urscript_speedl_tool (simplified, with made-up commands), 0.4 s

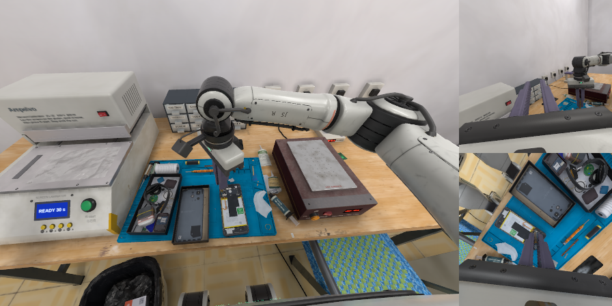R -24 385 253, 0 100 0, -56 0 83, 9. L -370 123 195, 62 -1 79, 79 0 -62, 24. Base. Head -5 46. Camera 478, 0 72 70, 100 0 0

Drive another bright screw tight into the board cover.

right: speedl(in_tool([0.002, -0.001, 0.000, 0.00, 0.01, 2.21]), a=5)
right: rq_move(255)
left: speedl(in_tool([0.000, 0.000, 0.000, 0.00, 0.00, 0.00]), a=5)
left: rq_move(207)
set_base([0.000, 0.000, 0.000])
set_head([0.00, 0.00])
